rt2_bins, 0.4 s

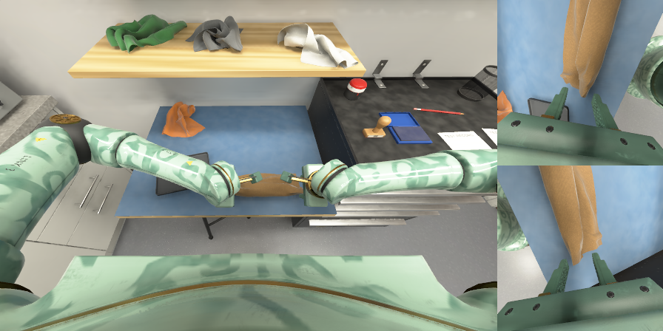R 355 -178 880, 36 0 -93, 93 0 36, 45. L 354 63 880, 37 0 -93, -93 0 -37, 46. Base. Head 0 58. Camera 127 0 1381, 53 0 -85, 0 -100 0

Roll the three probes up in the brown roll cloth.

0 122 128 124 128 103 128 151 121 128 124 127 103 128 149 128 128 128 128 128
